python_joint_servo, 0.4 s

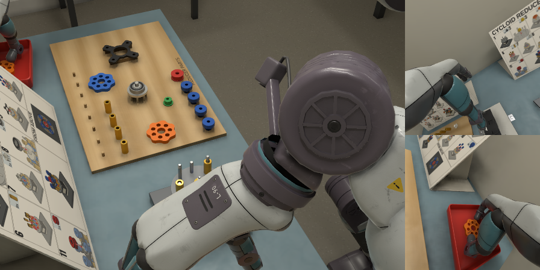R joints 129 58 -104 67 122 -51 -46, 892 -480 810, 1 0 -100, 74 67 1, 29, tips 24 24 135, 25 91 135, 9 56 79. L joints 111 56 -48 115 65 -97 47, 734 276 1047, 0 0 -100, -100 0 0, 119, tips 22 14 152, 30 -130 154, 6 -130 154. Torso joints 284. Camera 824 529 1538, -27 -65 -72, -93 37 1
right.servo_j([2.258, 1.010, -1.813, 1.161, 2.128, -0.896, -0.794])
right.gripper.move(0.029)
right.move_thumb(0.024, 0.024, 0.135)
right.move_index(0.025, 0.091, 0.135)
right.move_middle(0.009, 0.056, 0.079)
left.servo_j([1.945, 0.985, -0.836, 2.005, 1.133, -1.693, 0.815])
left.gripper.move(0.119)
left.move_thumb(0.022, 0.014, 0.152)
left.move_index(0.030, -0.130, 0.154)
left.move_middle(0.006, -0.130, 0.154)
torso.move(0.284)

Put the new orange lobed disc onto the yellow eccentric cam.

right.servo_j([2.263, 1.012, -1.812, 1.165, 2.124, -0.900, -0.789])
right.gripper.move(0.035)
right.move_thumb(0.020, 0.020, 0.142)
right.move_index(0.024, 0.097, 0.142)
right.move_middle(0.009, 0.055, 0.086)
